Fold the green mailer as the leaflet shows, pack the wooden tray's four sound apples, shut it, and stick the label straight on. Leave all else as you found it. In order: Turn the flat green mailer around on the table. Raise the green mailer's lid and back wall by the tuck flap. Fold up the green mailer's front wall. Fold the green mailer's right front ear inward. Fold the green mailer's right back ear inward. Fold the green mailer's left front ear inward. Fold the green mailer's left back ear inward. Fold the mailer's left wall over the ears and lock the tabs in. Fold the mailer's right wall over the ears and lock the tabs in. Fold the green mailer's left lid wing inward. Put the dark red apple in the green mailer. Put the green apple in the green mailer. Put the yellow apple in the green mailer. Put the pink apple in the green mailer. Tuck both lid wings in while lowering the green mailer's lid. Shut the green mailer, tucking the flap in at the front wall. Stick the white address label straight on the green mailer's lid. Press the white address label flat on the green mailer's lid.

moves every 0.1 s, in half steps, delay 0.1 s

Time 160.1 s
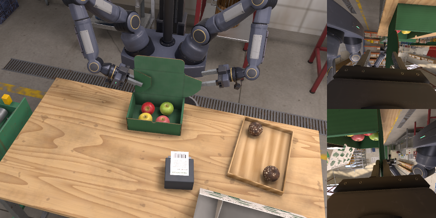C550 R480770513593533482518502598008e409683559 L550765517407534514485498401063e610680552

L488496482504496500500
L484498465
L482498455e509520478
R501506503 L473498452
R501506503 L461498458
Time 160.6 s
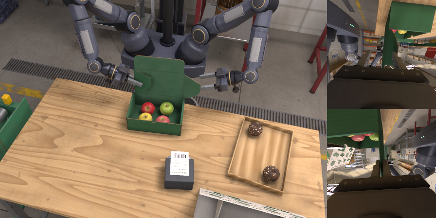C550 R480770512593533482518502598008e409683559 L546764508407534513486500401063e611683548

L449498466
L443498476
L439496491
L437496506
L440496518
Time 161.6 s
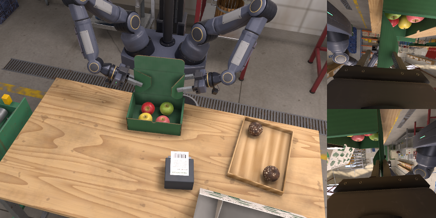C550 R480770513593533482518502598008e409683559 L520764507407534513486500401053e607685539

R500502500 L490500509500500500460
R500498500 L498500506500500500461
hold
hold
hold
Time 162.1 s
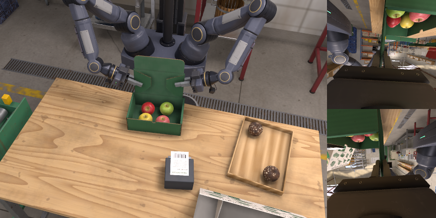C550 R480770512592534482518502598008e409683559 L519764507407534512487501401008e607684539

hold
hold
hold
hold
hold
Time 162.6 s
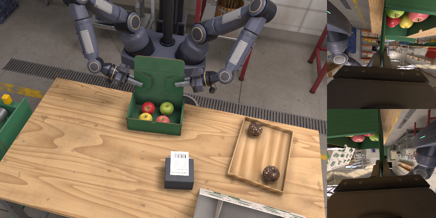C550 R481770512592534482518502598008e409683559 L519764507407534512488500401008e607684540

R500496504 L498498504
hold
R500496504
L498500504
hold
R500498500500498500500 L497500501501502498500
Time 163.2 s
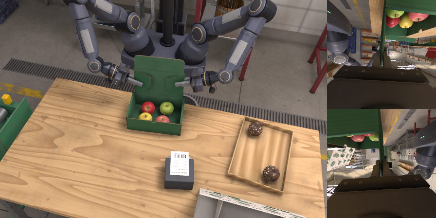C550 R480770513592534482518502598008e409682559 L519764508407534512487500401007e607684540

R500498496510498498500 L496502494510502498500
R498500488521500496500 L495502485523502497500
R498502480535500493500 L494506474537502494500
R496506472546500494500 L491510464549502492500
R495510470553500492500 L493516460553502492500e483538437
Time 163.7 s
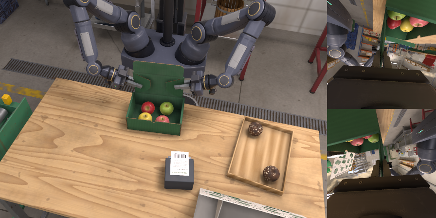C550 R480771509594534491517479596008e411684554 L518764502408533520487524404008e604687533

R495514470558500492500 L491520459558502492500e483546432
R496518472556502491500 L492526462558502492500
R496522474553502492500 L493528466555500493500
R498522480546502494500 L494528474546500494500
R497520486536500496500 L494524482537500494500
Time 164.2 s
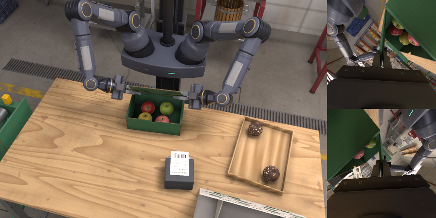C550 R479775502596527506514435575008e414693541 L517770492410526535490566426008e599698518

R499516491525500498500 L496520490526502496500
R500512496517500501538 L497514497519502497500
R500508500508502501500 L497508501
hold
hold
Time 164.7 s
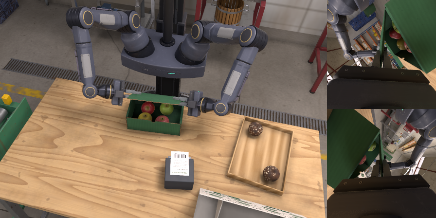C550 R479777500596525509513425565020e415697537 L516772490411523539492576436007e597702514

hold
hold
R496498500
R477492499
R456486497
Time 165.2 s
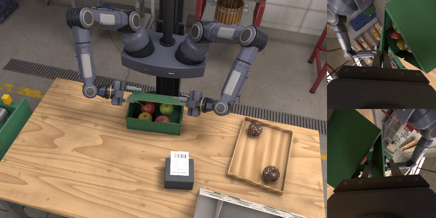C550 R477777500596525509513425565046e415697538 L516772490411523539492576436007e597702514

R441484497
R435480494499498502507
R433464493495494511500
R435444490487488525524
R461420485478478547500
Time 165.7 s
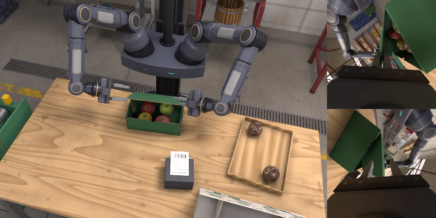C550 R461769498593533512517429569062e414691544 L516772490411523539492576436007e597702514

R488402482470470566524
R507390479466468575500 L500502504500500500500
R516400477466468575508
R544422473469470569500
R577452472473472563500
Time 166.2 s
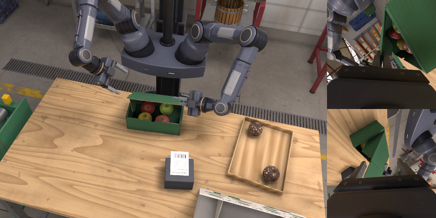C550 R461747493557581516528462588092e429673556 L516772490411523539492576436007e597702514

R600484473478478552500
R611500473479480543500
R612510476483484536500
R614510477483484536500
R601518478486486533500
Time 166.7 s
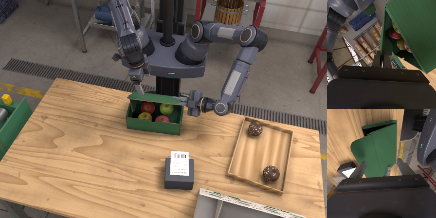C550 R491745484513599505520492598092e455668553 L516772490411523539492576436007e597702514

R583526483488488528500
R550520491491492516500
hold
hold
hold
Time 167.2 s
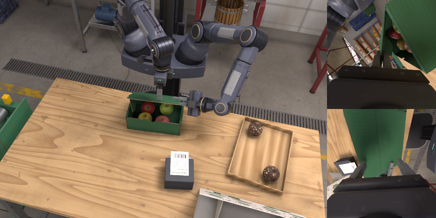C550 R502748482499600500515501599092e467671550 L516772490411523539492576436007e597702514

hold
hold
R496522498500502500500
R494544493
R494552489
R495546487
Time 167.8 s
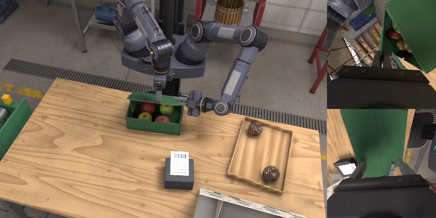C550 R502754480500600499515501599092e467672547 L516773490411523539492577436007e597702513

R497544492
R496548498e499520476
R497550507
R498550514
R500546522
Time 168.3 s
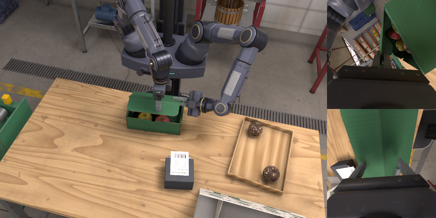C550 R501765478500600498515502599092e468676544 L516773490411523539492577437008e597702513

R501542529
R502534536
R503528538
R504522536 L499502497503500499500
R504520532 L498506495507500499500
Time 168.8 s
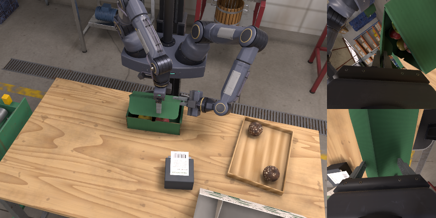C550 R502773484500600498515502599093e468675544 L516773490411523539492577436007e597702514

R501518522 L497512492516500498500
R501518513503500499500 L496516490520500498500
R498518504 L497520488526498496500
R499520497 L497522488526498496538
R500512500 L497516492517498496500
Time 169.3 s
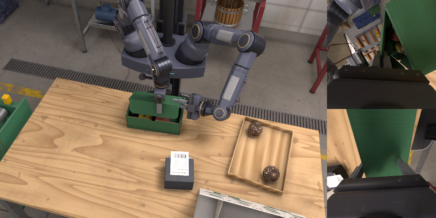C550 R502779487500600499516501599093e470676543 L516776488412518543493586450007e594708509

hold
hold
hold
hold
hold
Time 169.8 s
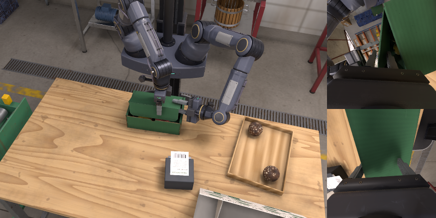C550 R503780486500600499516501599092e470676543 L516778487412517544495589455044e593709508

hold
L502498501
L520494493
L540490482
L554488475
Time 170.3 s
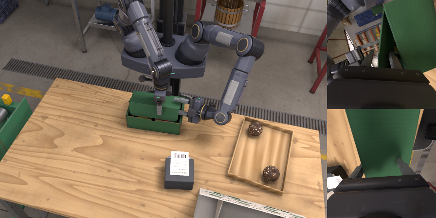C550 R503779486500600499516501599092e470676543 L520777485412517543495589455046e594709509

R498502504502500501508 L562488472
R497508497 L572484470496506500500
R497514488500500500517 L579482468488514502500
R495518485 L562484487471532503500
R495520485 L535490510453552504500
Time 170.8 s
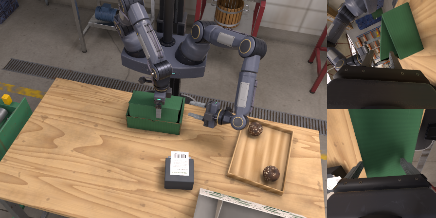C550 R502781484500600500516500599110e470678541 L538773478416521551489584447045e597711509

R495520485 L517492522442564504500e471494486
R495520485 L512496523441566505500
R496518490 L513496521439568505500
R496518494498500499500 L514496519439568505503
R496516498 L512494518440566503500
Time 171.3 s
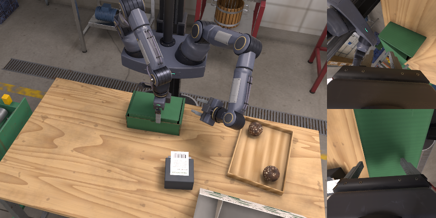C550 R502786481500600501516499599110e471682537 L542772483452551571448549430045e589705508

R496514498 L513496514442566504500
R498510499 L512496512442566504500
L511494509439566505500
R497506501 L512494507439564505500e504438552
L511492505439566505500e512440559
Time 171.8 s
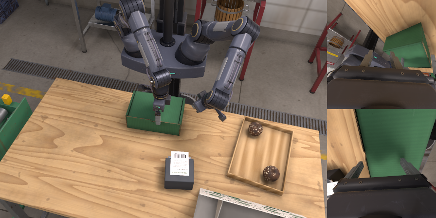C550 R502788481500600501516499599110e471683536 L546771485487584552411513456048e587689518

L509492504442564504500
L506490502442564504500
L506488502442566504500
L504488502444562504500
L502492501464538502500
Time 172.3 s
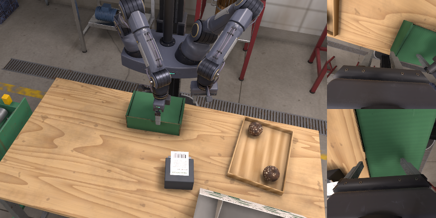C550 R502788481501600501516499599110e471683536 L548769485500600506400500509048e590674537

hold
R498506499
hold
R498504499
R497492501
R497474501496498500477
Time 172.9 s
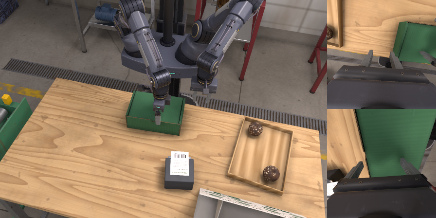C550 R502788481500600502516498599110e471683536 L548769485500600500401500516048e590673540

R497444501
R491424505497494501465
R467428516499474502500
R438448528500452500481 L494498498498502499500
R417470537500436500500 L471504470497516492500
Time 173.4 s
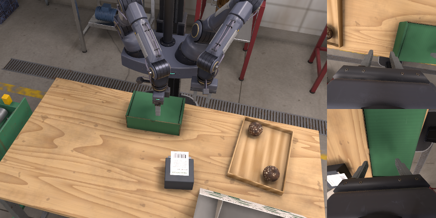C550 R499775482500600500508500600074e467676542 L548769485500600500401500515048e590673540

R411482541500430500494 L447510441494528484500
R409488540502426501500 L432514424492536479500
R407488539502426501494 L433514422488536477500
R409488542500426500500 L433514422488538477500e434546420
R410488542500428500494 L435512423490536478500e431548427
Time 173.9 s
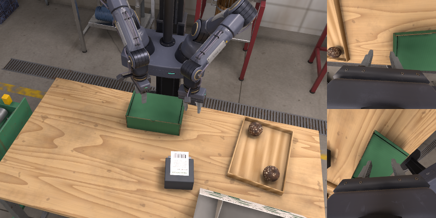C550 R475769492500600500444500583056e444669554 L534772469514599492410516540048e577682520

R409488542502426501500 L434512420490538478500e423550435
R407488541502426501493 L432512419488538477500e417548445
R409490540500428500500 L432512419488536477500e416548453
R416490538500432500500 L432512419488536477500e411552458
R445492527502454501500 L432512419490538478500e413554465
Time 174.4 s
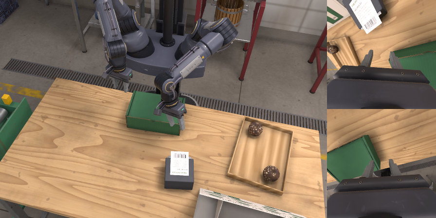C550 R452767503500600499406501533044e430666568 L517775448528593477432536563048e557695506

R480496511 L438510426491536481500e417554471
L462506451492522488500
R504500502499500502500
L503498499498502499500
L504496502
